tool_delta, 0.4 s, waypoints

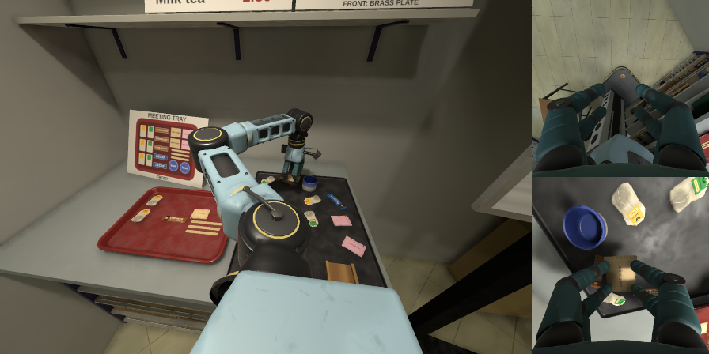R 108 422 575, 1 100 1, -45 1 -90, 26, tips 19 -21 131, 19 21 132, -19 23 131, -19 -20 132. L -247 244 -348, 0 100 -1, -63 0 78, 40, tips 19 28 131, 19 -28 131, -19 -28 131, -19 28 131. Base. Head -83 37. Camera 1314, 0 60 80, 100 0 0

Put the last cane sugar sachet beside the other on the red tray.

R356611499499500481485t500504499i500490497m500496499r500508497 L501500500500500500501t500500500i500500501m500500501r500500501 B500500500
